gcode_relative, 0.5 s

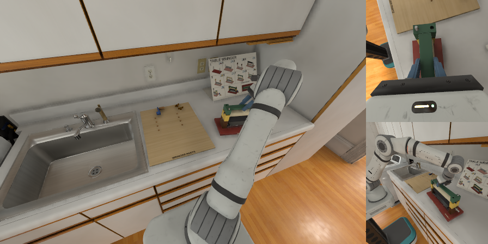R 463 -432 156, 15 53 -83, 96 -27 0, 32. Base. Camera 0 119 649, 67 -27 -69, -38 -93 0

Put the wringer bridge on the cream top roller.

G91 G1 X0.8 Y0.0 Z-5.5 A0.0 B0.0 C0.0 S48.7
